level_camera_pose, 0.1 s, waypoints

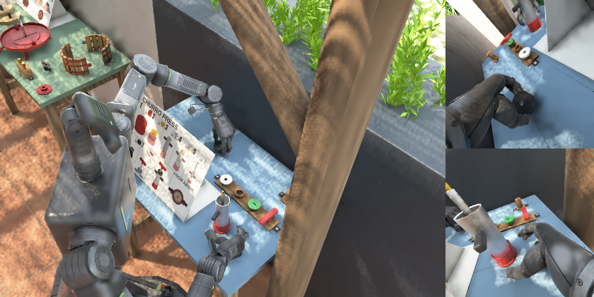R 41 1313 805, -24 58 78, 96 1 28, 79, tips 15 0 125, 23 94 126, 6 94 126, -10 40 66, -22 40 59. L 20 1313 1225, 0 100 0, -53 0 85, 51, tips 15 -13 125, 24 -79 125, 6 -79 125, -10 -41 58, -21 -40 53. Base. Camera 1352, 2 74 68, 100 -2 0
R510828451476558578596501528079t500500500i500500500m500500500r500500500l500500500 L505828556500600500447500585051t500500500i500500500m500500500r500500500l500500500 B500500500

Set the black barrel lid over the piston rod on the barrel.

R510828451477559578596500528079t500499500l500500499 L507819551500600500436500577037t501476496i499511498m500513497l500500499
